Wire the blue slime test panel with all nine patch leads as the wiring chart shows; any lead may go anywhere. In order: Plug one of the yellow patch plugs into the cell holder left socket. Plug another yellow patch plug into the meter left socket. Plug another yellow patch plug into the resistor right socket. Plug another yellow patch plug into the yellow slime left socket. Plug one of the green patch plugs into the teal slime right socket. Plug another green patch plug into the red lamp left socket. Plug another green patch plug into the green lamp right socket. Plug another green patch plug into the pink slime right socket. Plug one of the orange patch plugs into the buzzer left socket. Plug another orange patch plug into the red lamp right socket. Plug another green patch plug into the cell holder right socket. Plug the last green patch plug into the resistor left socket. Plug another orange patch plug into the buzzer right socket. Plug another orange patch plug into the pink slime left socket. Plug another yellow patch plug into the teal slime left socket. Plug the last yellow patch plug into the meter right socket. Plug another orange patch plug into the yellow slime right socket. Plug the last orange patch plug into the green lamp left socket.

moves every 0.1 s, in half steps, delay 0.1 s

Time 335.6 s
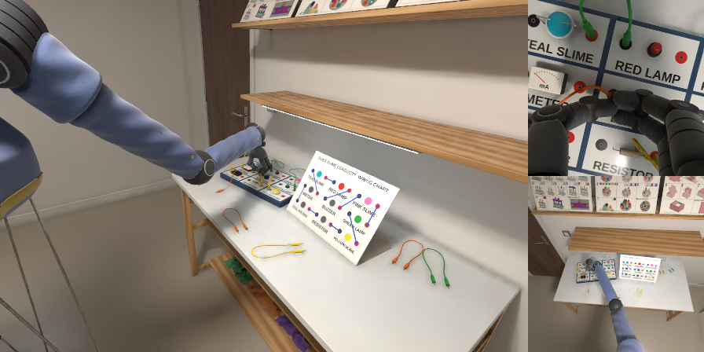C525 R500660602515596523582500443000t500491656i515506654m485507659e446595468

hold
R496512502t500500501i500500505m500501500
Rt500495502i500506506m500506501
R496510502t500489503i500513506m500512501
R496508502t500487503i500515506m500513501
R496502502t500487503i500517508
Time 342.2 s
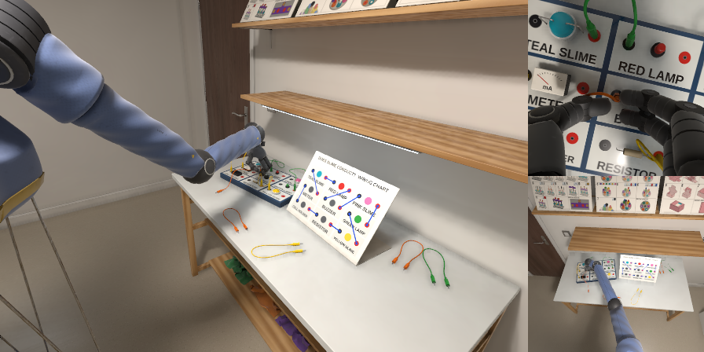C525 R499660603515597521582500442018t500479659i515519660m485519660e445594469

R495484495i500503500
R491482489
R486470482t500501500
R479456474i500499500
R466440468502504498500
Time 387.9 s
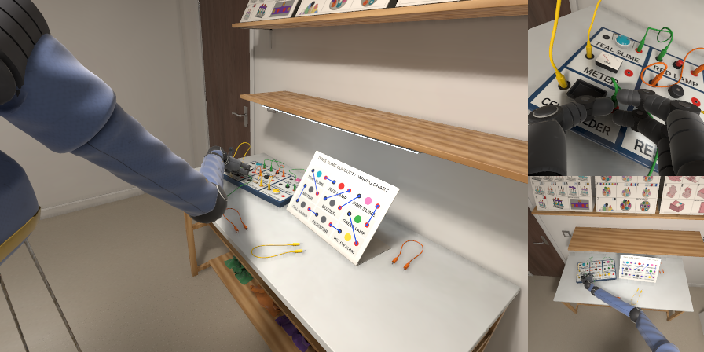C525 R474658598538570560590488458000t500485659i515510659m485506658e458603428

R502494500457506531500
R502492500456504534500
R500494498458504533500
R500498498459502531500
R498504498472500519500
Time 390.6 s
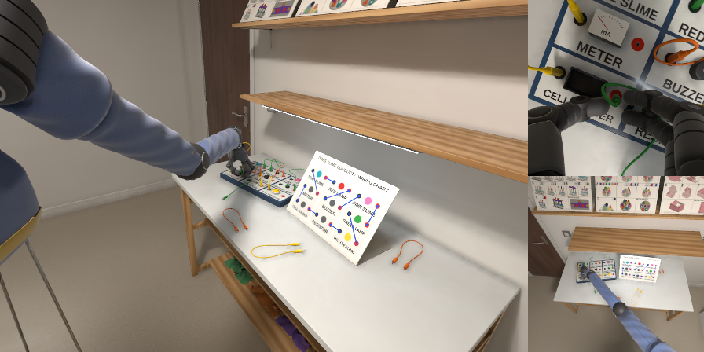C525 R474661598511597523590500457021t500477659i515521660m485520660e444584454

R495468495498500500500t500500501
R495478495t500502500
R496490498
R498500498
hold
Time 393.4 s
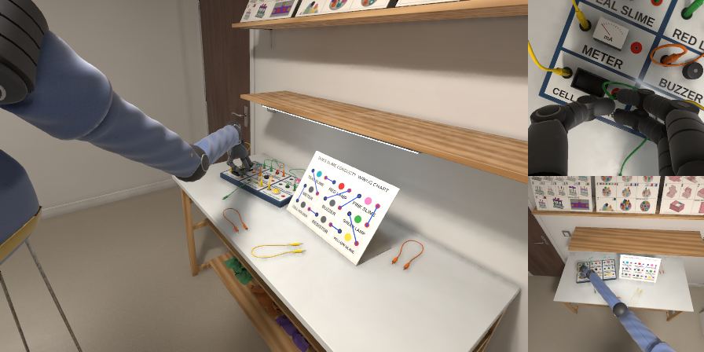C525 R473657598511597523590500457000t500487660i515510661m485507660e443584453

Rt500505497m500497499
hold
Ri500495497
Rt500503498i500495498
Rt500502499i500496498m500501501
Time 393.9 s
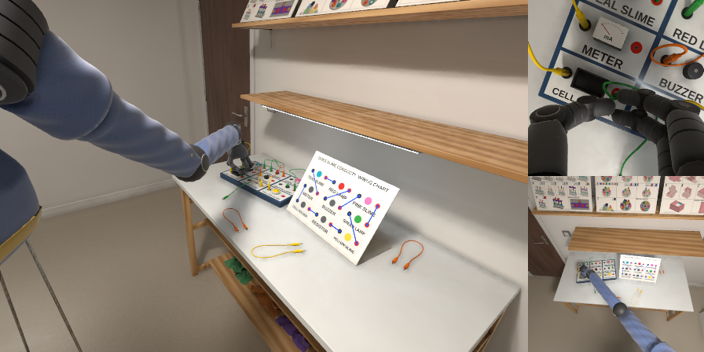C525 R473657598511597523590500457000t500488659i515510661m485506659e443584453

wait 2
R500498498
R500502500
R500506498
R498510496t500503499
R498514496500500498500t500503498i500495498m500499499
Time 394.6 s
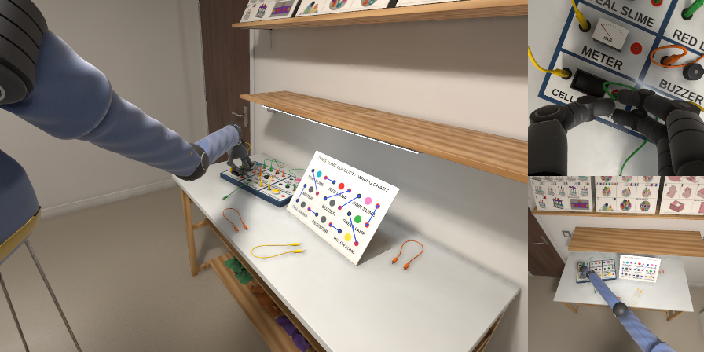C525 R474657598511597524590500457000t500488658i515510660m485506659e443584454

R498516496t500504498
R499518494
R497520492t500505499i500494499
R499520494m500499500
R502518496
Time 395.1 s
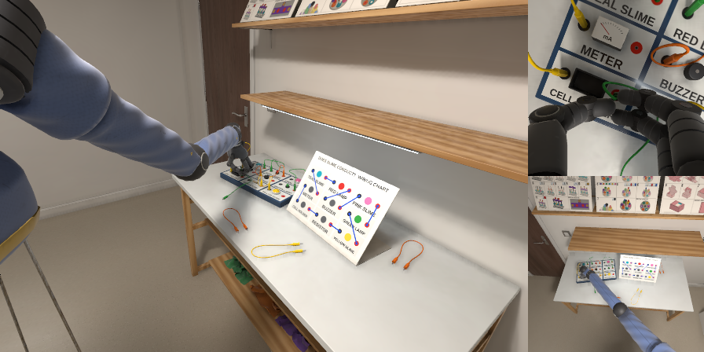C525 R474659598512596524590500457000t500488657i515511660m485505658e443584454

R502512500
R498514502
R496514500
R494514499
R496516497
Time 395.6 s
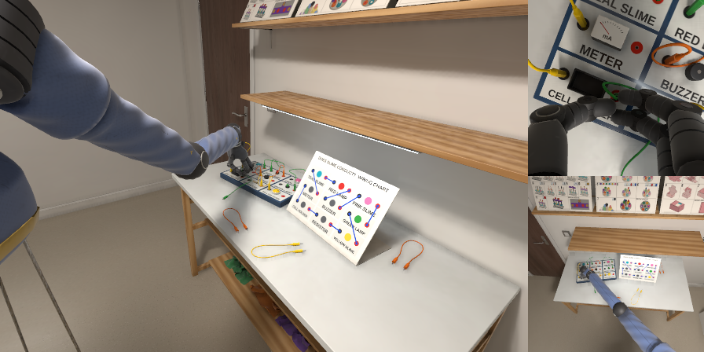C525 R474659598512596524590499457000t500489657i515512659m485505658e443583454

R500516496
hold
hold
R498512496t500502499i500494499m500501500
R498506496t500497501i500500499m500507501
R498504496t500491502i500507501m500514502
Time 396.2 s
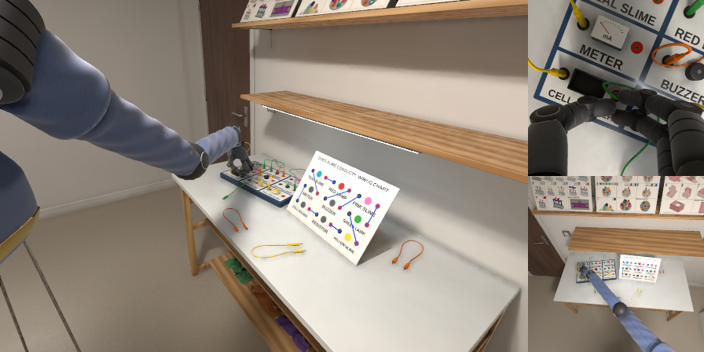C525 R474659598512596524590499457000t500488657i515511659m485506659e443583454

R498500496t500489502i500509501m500515502
R498496496t500489503i500511502m500511501
R497492494t500495500i500510503
R497486492t500499500i500504501
R495482489i500500501
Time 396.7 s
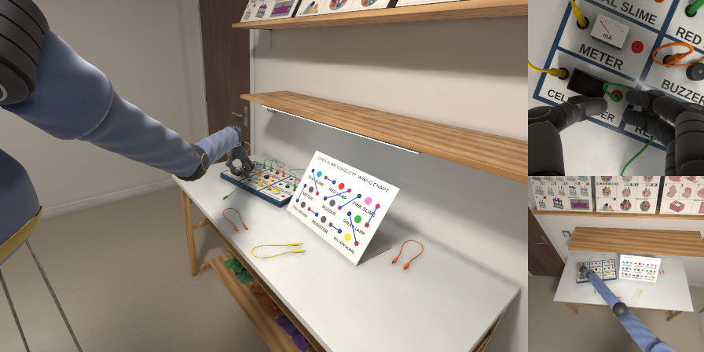C525 R474659598512597523590499457022t500477658i515523660m485521660e443585453

R490474481i500499500
R487462473i500499500
R484446464
R480434452496502502500
R478432436493502505500
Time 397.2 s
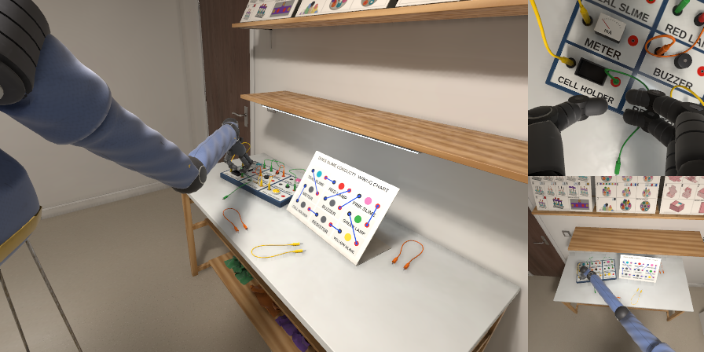C525 R471648590511597523590500456021t500478659i515522660m485521660e441594445

R479436424491504505500
R479454408485506508500
R480472398481506510500
R482492399481506508500
R483510407481506508500
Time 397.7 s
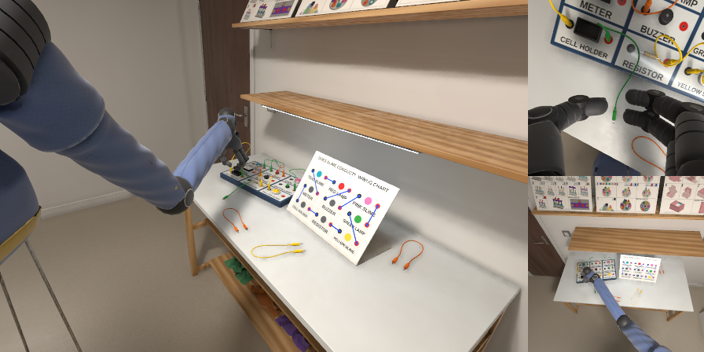C525 R466638568505599514588502453021t500478659i515522660m485521660e433604437

R484528419483506506500
R486542433487504506500
R488552449488504503500
R491558457490502503500
R494554464494502503500
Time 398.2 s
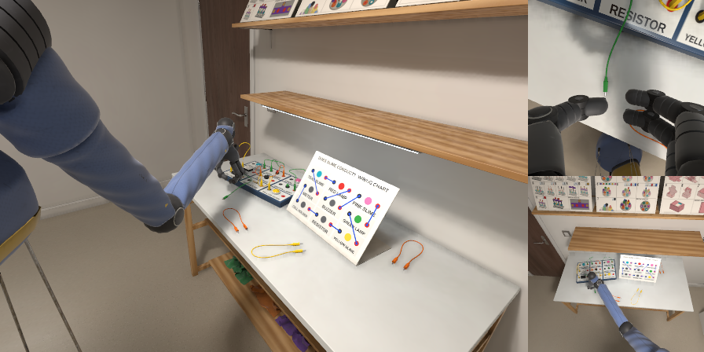C525 R463650549500600502586501449021t500478659i515522660m485521660e427615425

R494548468496502500500
R495530478496502500500
R496518484
R497506492
hold
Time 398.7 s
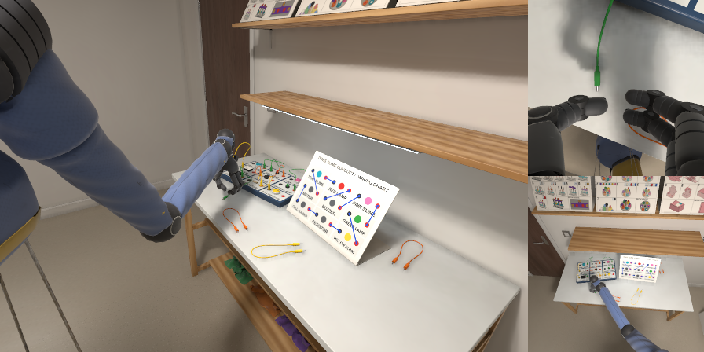C525 R462658544499600499585500448021t500478659i515522660m485521660e426617421

hold
R493506511
R489518524
R482528538
R479536545
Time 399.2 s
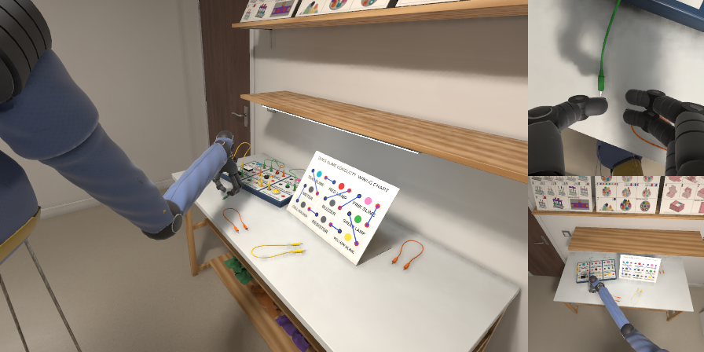C525 R460663549499600499585500448021t500478659i515522660m485521660e427615424

R482538536
R488534522
R493528509504500500500
R496518500
R498512496
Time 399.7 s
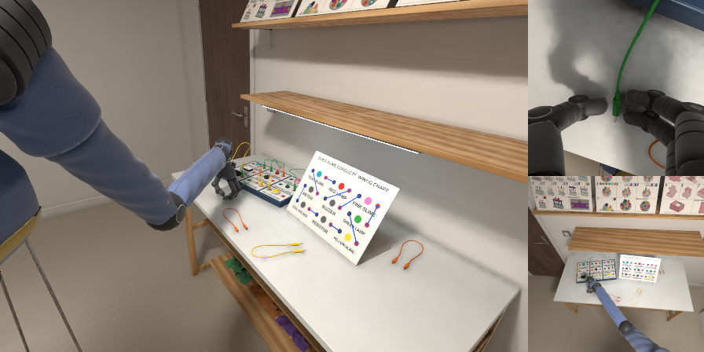C525 R457672555500600499585500448021t500478659i515522660m485521660e428613428

R498506498
hold
R498502498
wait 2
Rt500504500i500495500m500495500
R498500498
Rt500504500
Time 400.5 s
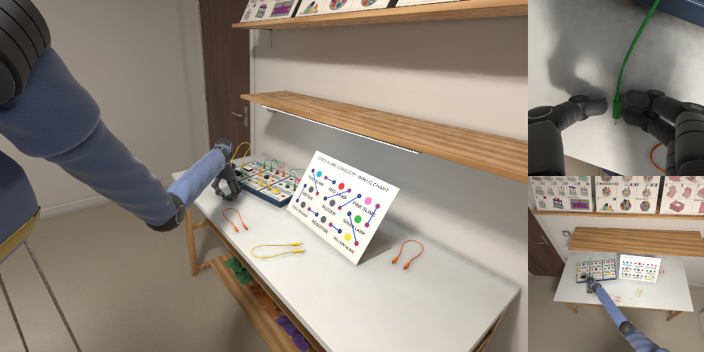C525 R457673555500600500585500448017t500479658i515519660m485519660e428613427

R498498496t500503500i500496500m500496500
Rt500503501i500496501m500496501
Ri500496501m500496501
Rt500503500i500496500m500496500
Rt500499500i500495500m500498500
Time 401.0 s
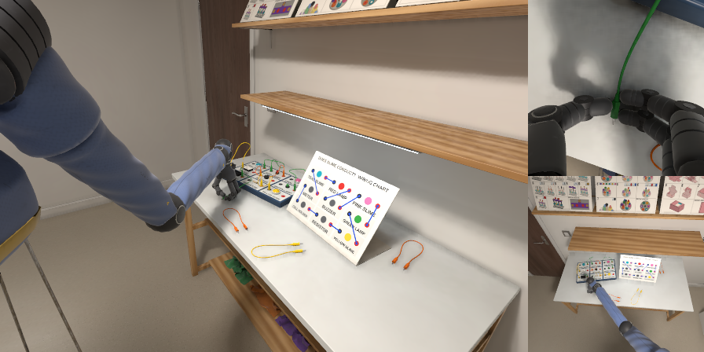C525 R457673555500600500585500448007t500484659i515513660m485513660e428613427

Rt500500499i500499500
R498500498t500502499i500499499m500499499
Rt500504498i500499499m500497499
Rt500505497i500498498m500497498
hold
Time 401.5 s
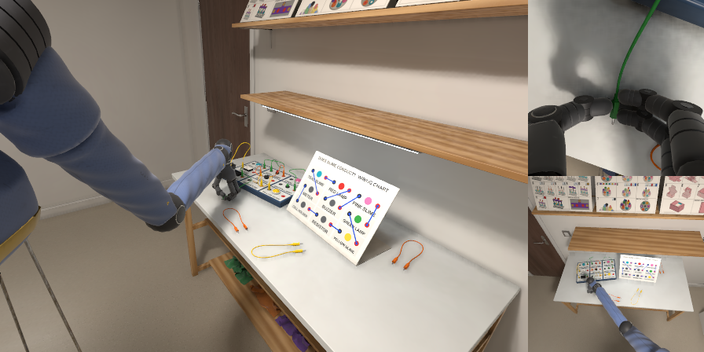C525 R457673555500600500585500448005t500484658i515512660m485512660e428613427

Rt500505498i500497499m500496499
Rt500503499i500498499m500498499
Ri500498500m500498500
hold
R498494498
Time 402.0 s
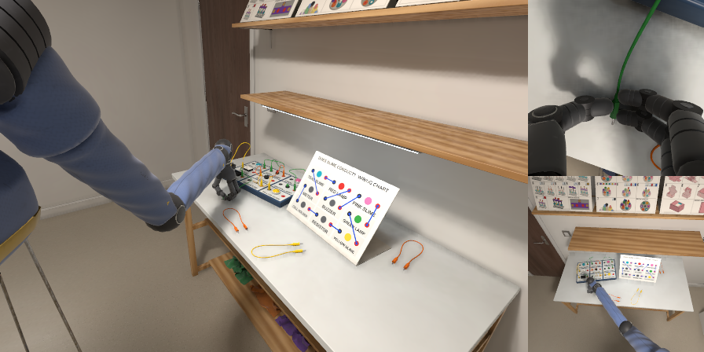C525 R457673555500600500585500448005t500485658i515512659m485512659e428613427

R498488498
R498476498
R500460500504498498500i500498499m500497499
R503442506510496497500t500503499i500497499
R507422511516494496500m500497499
